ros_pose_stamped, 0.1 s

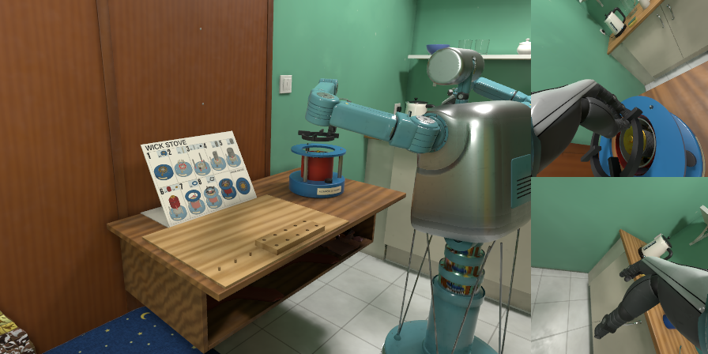R 424 -522 283, 0 0 -100, 88 -48 0, 96, tips 15 -12 123, 21 106 124, 4 106 125. L 556 133 266, 10 -1 -99, -54 84 -6, 1, tips 14 -35 124, 22 -52 124, 6 -52 124. Base. Camera -561 1283 538, 77 -56 -29, -58 -81 2
right_pose: {position: {x: 0.4241, y: -0.5215, z: 0.2830}, orientation: {x: 0.860, y: 0.511, z: 0.000, w: 0.000}}
right_gripper: {position: 0.0960}
right_thumb: {thumb_x: 0.0150, thumb_y: -0.0120, thumb_z: 0.1231}
right_index: {index_x: 0.0212, index_y: 0.1056, index_z: 0.1243}
right_middle: {middle_x: 0.0040, middle_y: 0.1063, middle_z: 0.1253}
left_pose: {position: {x: 0.5557, y: 0.1329, z: 0.2663}, orientation: {x: -0.284, y: 0.957, z: -0.019, w: 0.046}}
left_gripper: {position: 0.0012}
left_thumb: {thumb_x: 0.0144, thumb_y: -0.0355, thumb_z: 0.1235}
left_index: {index_x: 0.0224, index_y: -0.0516, index_z: 0.1244}
left_middle: {middle_x: 0.0057, middle_y: -0.0519, middle_z: 0.1241}
base: {forward: 0.0000, left: 0.0000, turn_left: 0.000}

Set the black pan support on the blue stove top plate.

right_pose: {position: {x: 0.4235, y: -0.5210, z: 0.2830}, orientation: {x: 0.860, y: 0.511, z: 0.001, w: 0.001}}
left_pose: {position: {x: 0.5565, y: 0.1294, z: 0.2507}, orientation: {x: -0.275, y: 0.960, z: -0.022, w: 0.052}}
left_gripper: {position: 0.0000}
left_thumb: {thumb_x: 0.0206, thumb_y: -0.0772, thumb_z: 0.0995}
left_index: {index_x: 0.0187, index_y: -0.0316, index_z: 0.1140}
left_middle: {middle_x: 0.0041, middle_y: -0.0336, middle_z: 0.1117}
base: {forward: -0.0001, left: 0.0001, turn_left: 0.000}
